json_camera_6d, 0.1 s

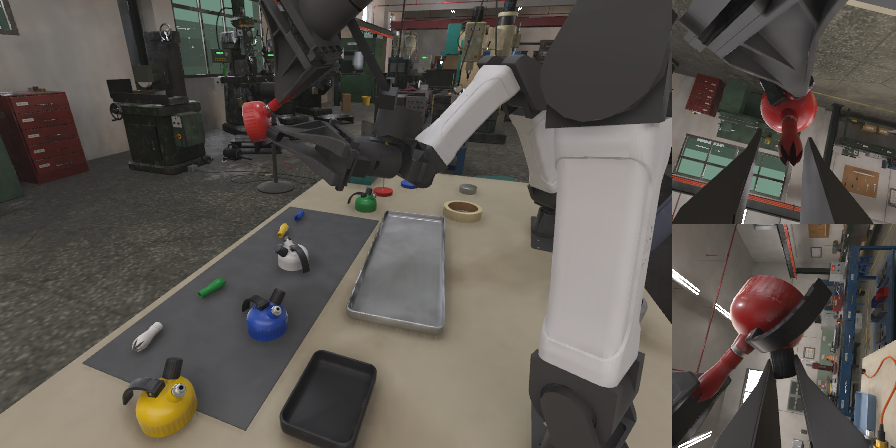R -86 -137 526, -84 -2 -54, -32 83 46, 17. L -66 -189 492, -73 35 59, -42 45 -79, 36. Camera 363, 1 -90 -43
{"right": {"position": [-0.086, -0.137, 0.526], "rotation": [-0.438, -0.557, 0.706, -0.316, 0.830, 0.460], "gripper": 0.017}, "left": {"position": [-0.066, -0.189, 0.492], "rotation": [0.542, 0.822, 0.176, -0.424, 0.448, -0.787], "gripper": 0.036}}

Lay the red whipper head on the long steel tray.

{"right": {"position": [-0.086, -0.137, 0.526], "rotation": [-0.438, -0.557, 0.706, -0.316, 0.830, 0.459], "gripper": 0.007}, "left": {"position": [-0.066, -0.188, 0.491], "rotation": [0.665, 0.571, 0.482, -0.167, 0.743, -0.649], "gripper": 0.036}}
